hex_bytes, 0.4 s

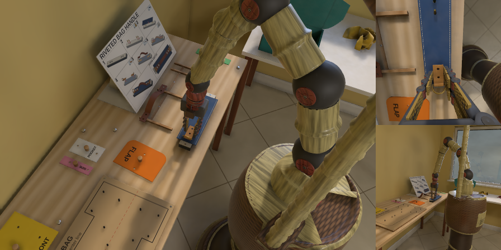R 88 1110 782, 0 100 0, 92 0 -39, 29. Base. Camera 1172, 5 81 58, 100 -7 0

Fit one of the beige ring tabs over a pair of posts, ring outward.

8007FF880800800800DD2800800800
